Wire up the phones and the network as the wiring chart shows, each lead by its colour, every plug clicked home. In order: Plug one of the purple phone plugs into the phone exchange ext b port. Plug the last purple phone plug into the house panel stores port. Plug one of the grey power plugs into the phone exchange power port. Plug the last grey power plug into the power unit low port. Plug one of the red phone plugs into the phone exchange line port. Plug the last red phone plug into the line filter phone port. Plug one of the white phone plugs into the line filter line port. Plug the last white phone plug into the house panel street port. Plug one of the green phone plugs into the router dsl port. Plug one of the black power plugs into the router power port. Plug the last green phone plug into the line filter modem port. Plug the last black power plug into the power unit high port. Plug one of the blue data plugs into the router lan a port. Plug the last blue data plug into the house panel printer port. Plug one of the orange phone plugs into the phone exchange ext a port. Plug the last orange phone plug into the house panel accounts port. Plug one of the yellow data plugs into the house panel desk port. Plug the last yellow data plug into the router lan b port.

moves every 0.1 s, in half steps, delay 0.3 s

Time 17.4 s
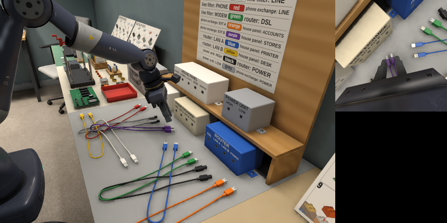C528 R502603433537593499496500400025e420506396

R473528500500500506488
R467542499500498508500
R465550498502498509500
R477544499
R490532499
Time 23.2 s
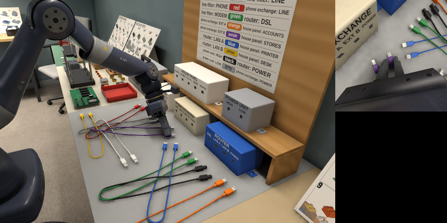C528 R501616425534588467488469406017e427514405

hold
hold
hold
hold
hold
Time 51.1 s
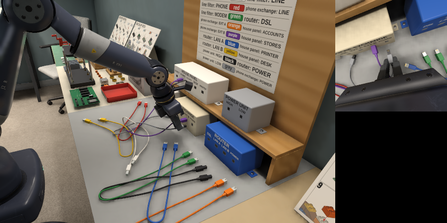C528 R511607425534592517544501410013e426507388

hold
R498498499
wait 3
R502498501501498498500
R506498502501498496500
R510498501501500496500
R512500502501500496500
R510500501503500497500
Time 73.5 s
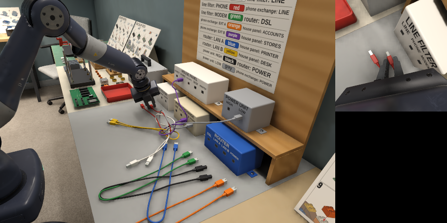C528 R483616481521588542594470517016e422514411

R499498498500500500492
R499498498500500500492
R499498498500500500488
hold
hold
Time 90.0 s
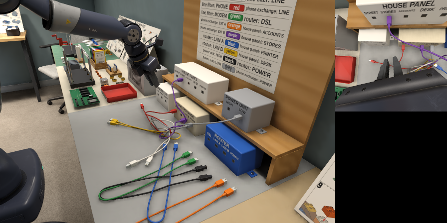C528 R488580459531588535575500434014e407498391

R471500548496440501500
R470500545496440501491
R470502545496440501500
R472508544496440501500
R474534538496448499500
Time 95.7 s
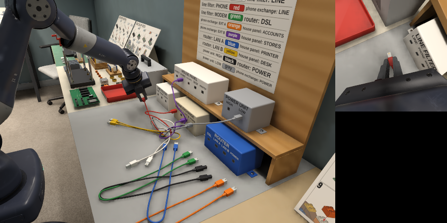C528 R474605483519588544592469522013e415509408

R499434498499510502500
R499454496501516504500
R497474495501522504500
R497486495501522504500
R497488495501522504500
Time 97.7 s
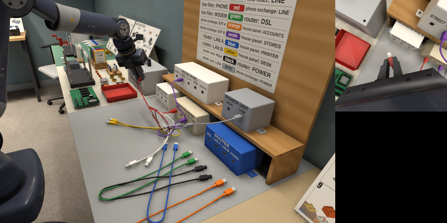C528 R472582481528591531592483465013e405501402

R497498495503514503500
R497500495501516502500
R497500497501516502500
R499500498501514502500
R499500496503514503500
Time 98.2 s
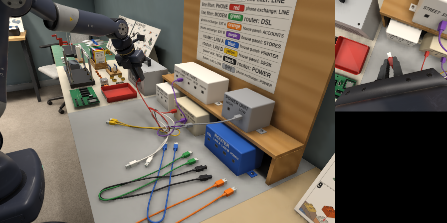C528 R472583480530591529587486452013e405501402

R497500495503514503500
R497500495503514503500
R497500497501516502500
R499500496501516502500
R499500496503514503500
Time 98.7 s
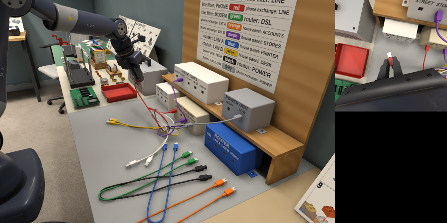C528 R472583479532591526579490439013e404501402

R499500496503514503500
R499500496504516501500
R499502496504516501500
R499502498503514503500
R499502498501514502500
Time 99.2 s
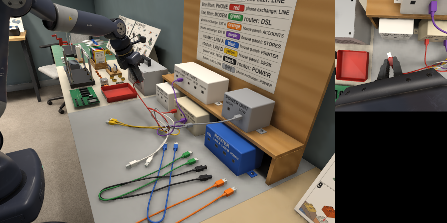C528 R471584479533591524570493429013e404501403

R499502496502514501500
R499502496504514501500
R501504498504514501500
R501506498504514501500
R501506498504514501500
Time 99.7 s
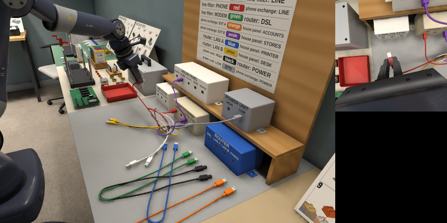C528 R471585478535591521560496420013e404501403

R501506498503514503500
R504510499501514502500
R508516500502512501500
R512524503502508501500
R515530505502504501500
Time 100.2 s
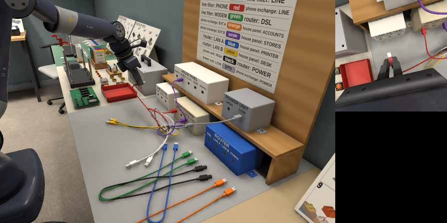C528 R472587478536591519549500413013e404502404

R519532506
R519532508
R517534507
R517534507
R517532505
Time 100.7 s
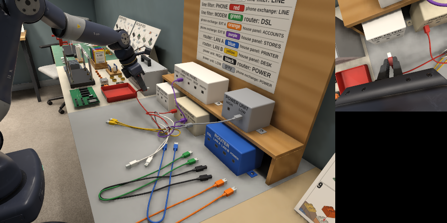C528 R476595480536591518544501410013e408505409

R517530505
R517530507
R513526506
R508514502
hold
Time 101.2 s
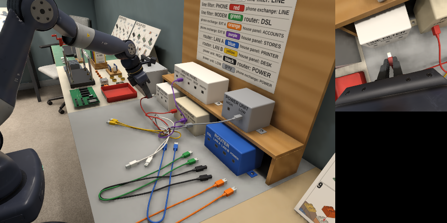C528 R481604483536591519544501410013e413511414

R499498498
hold
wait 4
R504498499
R509498498
R511498499
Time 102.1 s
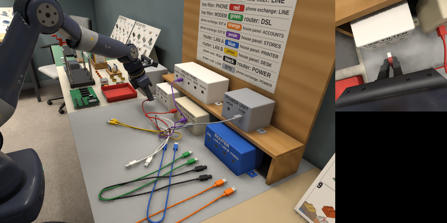C528 R482607483536591519544501410013e415513416

R511498499
R511498499
R510498501
R510498501
R508498500
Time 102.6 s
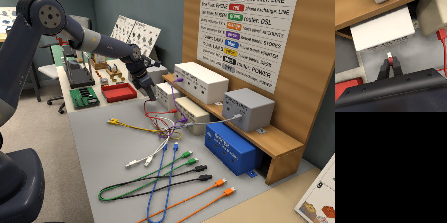C528 R485607484536591519544501410013e417514416

R508498502
R510498503
R510498503
R510498503
R510498503
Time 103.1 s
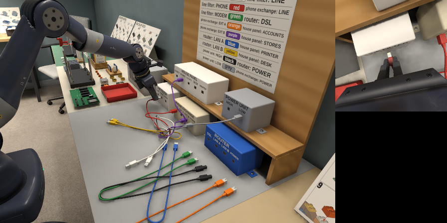C528 R488607485536591519544501410013e418516417

R510498503
R512496503
R512496503
R512496503
R515496506
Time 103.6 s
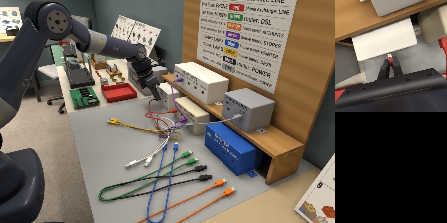C528 R490607486536592518544501410013e420517418

R517496507
R519496508
hold
hold
hold
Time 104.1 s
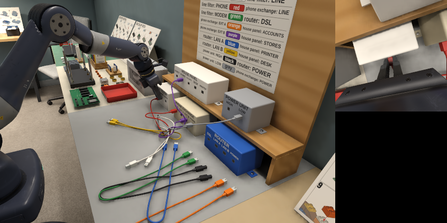C528 R492607487535592518544501410013e421519419

hold
R508496502
R504496499
R501496498
R495496494
R495496494
R495496494
hold
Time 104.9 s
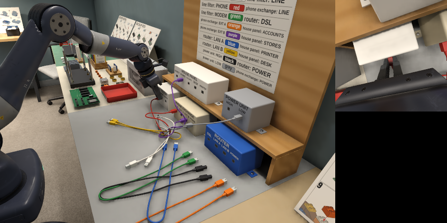C528 R492607487536592518544501410013e421519419

hold
R499498498500500500500
hold
hold
hold
R499498498
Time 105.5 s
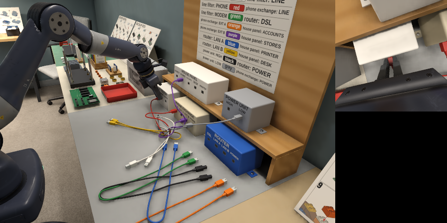C528 R492607487536591519544501410013e421518418

hold
hold
hold
R499498498500500500512
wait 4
R493482494
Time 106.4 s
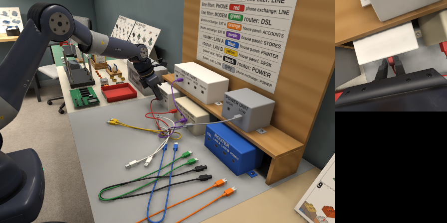C528 R492607487536591519544501410025e421519419

R483462489
R473436486
R467418484
R463402478500502500500
R462402472498506499500
R473428457498524499500
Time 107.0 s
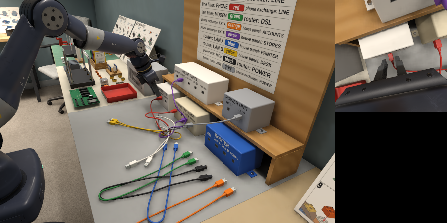C528 R488600485536591519544501410025e417514415

R485466437499546502500
R495496425499558502500
R498506422500562500500
R498512424500560500500
R498514424500560500500
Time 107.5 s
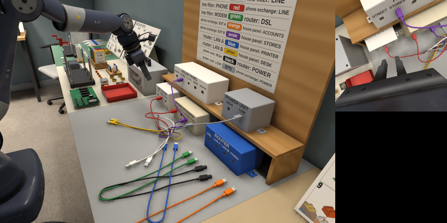C528 R481580475539591512527501404025e407504406

R498512422500562500500
R498512424499562502500
R496514424499564502500
R495514425500562500500
R495514425500562500500
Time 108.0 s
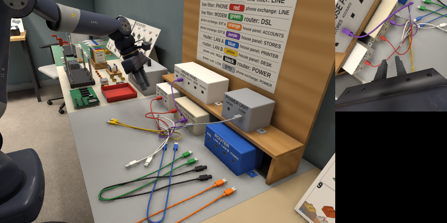C528 R480584452538592486464501407025e406501401

R495512425500562500500
R494512427500560500500
R492514429500560500500
R492514429499562502500
R492514429500562500500
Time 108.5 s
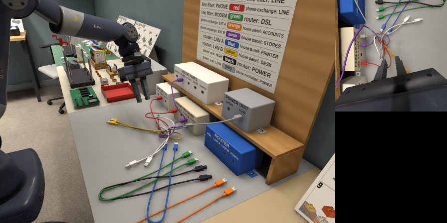C528 R479587434525592469421501439025e409501399

R494512429500562500500
R492512429502562501500
R491514431502560501500
R493512431500560500500
R493514431500562500500
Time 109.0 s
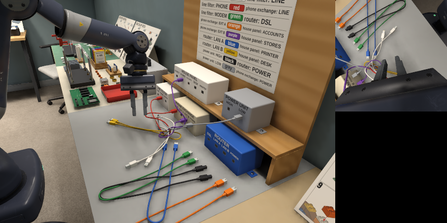C528 R477592413501592461400500499025e415502393

R493514433500562500500
R492518435500560500500
R494524438500558500500
R496530449501548498500
R498536466501532498500
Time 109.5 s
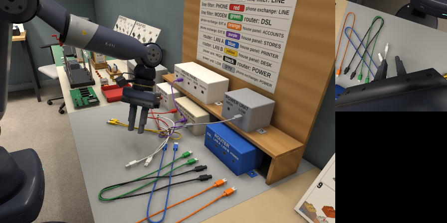C528 R476596395479593468416500554025e420503385

R497528482500516500500
R498510493
hold
hold
hold
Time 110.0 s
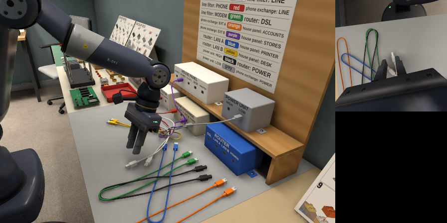C528 R475603385471593477438500578025e424504381

hold
R500500500
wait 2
R500504500505502504500
R499510498510502507495
R499516496517502513500
R499518496522502517495
R499522496524504518500
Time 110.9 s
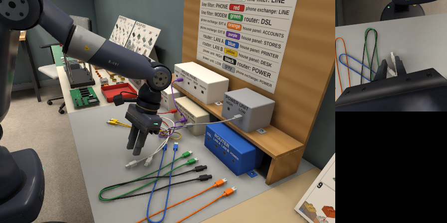C528 R475604385469593479438497579025e425505381

R501524496522504517500
R499526496515502513500
R499528498509500505500
R498524499504500501500
R498520499
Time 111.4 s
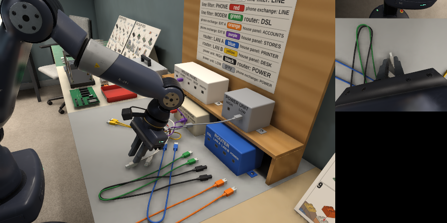C528 R475610384454589498443473577017e433510377

hold
hold
R496506501
R494506505
R491506508
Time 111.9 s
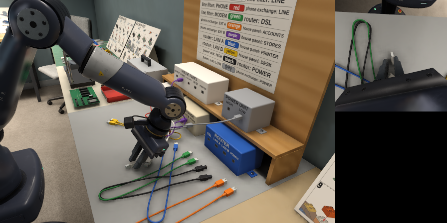C528 R475614384453588500443469576018e437513376

R491508508
R491508508
R492510506
R494508505
R494504505
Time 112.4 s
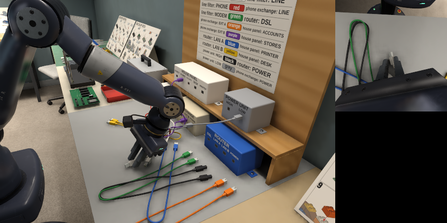C528 R474614386453588501443469576018e436512377

R494500505
R494500505
R497500503500500500497
R498500501500500500509
R498500501502500501490
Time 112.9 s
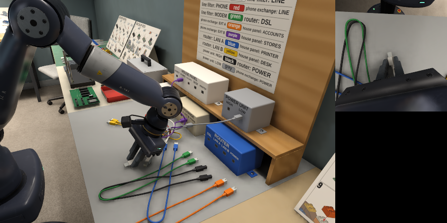C528 R473616387453588500443470577018e436512378

hold
R498500499
R498500499500500500492
R499500498500500500494
R498500499500500500494
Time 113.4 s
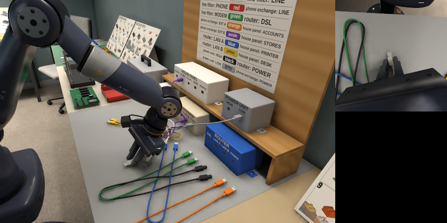C528 R473616388453588500443469576013e436512378

R498500499500500500494
hold
hold
hold
hold
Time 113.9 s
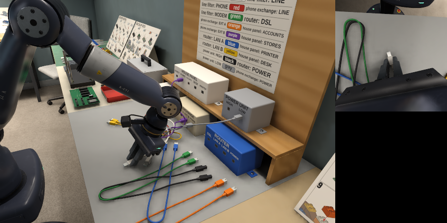C528 R473616388453588500443469576013e436512378

R501490496495496496500
R506478495492490493500
R507468496488484490500
R509462497486480490500
R510458495489478488500
R512460495491474489500
R511464497492472491500
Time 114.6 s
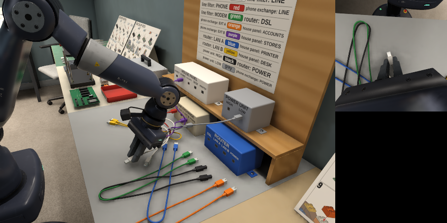C528 R474611387458590490435478573013e433510379

R513468500492470491500
R513470498494468492500
R515470498495466494500
R515474500497466495500
R516476503499464496500
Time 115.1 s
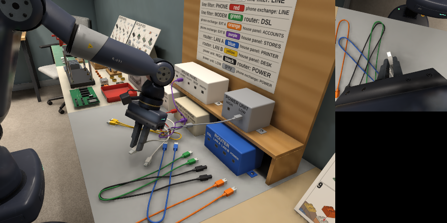C528 R478601386472592473417490554013e425505382

R516474503499464496500
R516474503499464496500
R515476505499462496500
R515478505499464498500
R513478506499464498500
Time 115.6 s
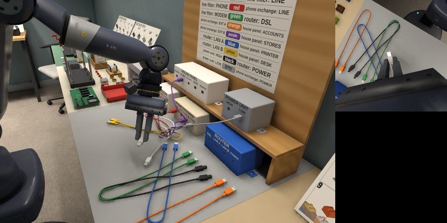C528 R483593387489593464402496520013e419502383

R514478510501464496500
R511478512501464496500
R511478514501462498500
R510480515501462498500
R509482517501464498500
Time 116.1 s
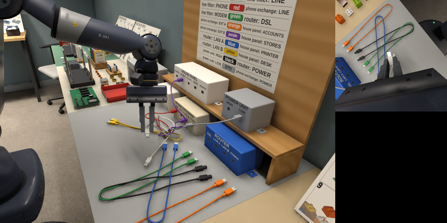C528 R486588389503593462401498489013e415500383

R509482519501464498500
R508482521502464499500
R506482523502462499500
R505484526500462500500
R504486528500464500500
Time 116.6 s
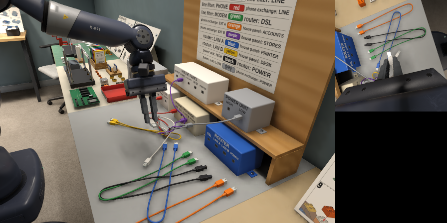C528 R489582395518593467412500452013e408497382

R504486528502464501500
R502488530502464501500
R500488534500462500500
R500488535500462500500
R499488537500464500500
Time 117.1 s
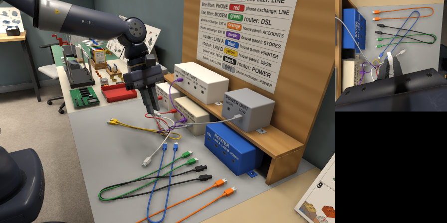C528 R491579402528593475432501427013e404495382

R498490541502464501500
R498492543502464501500
R495492546501462498500
R493494552501462498500
R490498562502464501500
